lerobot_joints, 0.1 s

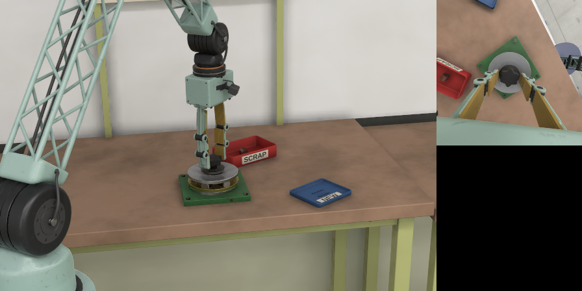R joints -1 33 106 0 41 96, 763 17 108, 0 0 -100, -100 7 0, 65. Torso joints 226. Base. Camera -859 -988 871, 80 48 -36, 51 -86 -3
{"j1.pos": -1.3, "j2.pos": 32.9, "j3.pos": 106.3, "j4.pos": 0.0, "j5.pos": 40.6, "j6.pos": 95.5, "grip.pos": 37, "t1.pos": 225.7, "forward.pos": 0.0, "left.pos": 0.0, "turn_left.pos": 0.0}

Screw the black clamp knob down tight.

{"j1.pos": -1.3, "j2.pos": 32.9, "j3.pos": 106.3, "j4.pos": 0.1, "j5.pos": 40.6, "j6.pos": 74.5, "grip.pos": 37, "t1.pos": 225.7, "forward.pos": 0.0, "left.pos": 0.0, "turn_left.pos": 0.0}
